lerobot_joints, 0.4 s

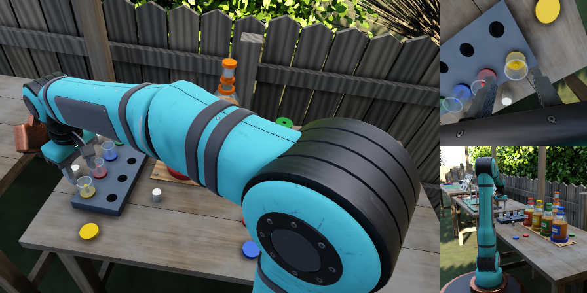R joints -41 0 111 0 69 -11, 500 374 115, 0 -1 -100, -78 62 0, 50. Camera -23 169 691, 70 -19 -69, -18 -98 9
{"j1.pos": -40.5, "j2.pos": 0.3, "j3.pos": 110.7, "j4.pos": -0.3, "j5.pos": 69.4, "j6.pos": -11.0, "grip.pos": 45}

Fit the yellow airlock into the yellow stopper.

{"j1.pos": -40.7, "j2.pos": 0.7, "j3.pos": 110.8, "j4.pos": 0.0, "j5.pos": 68.6, "j6.pos": -11.0, "grip.pos": 45}
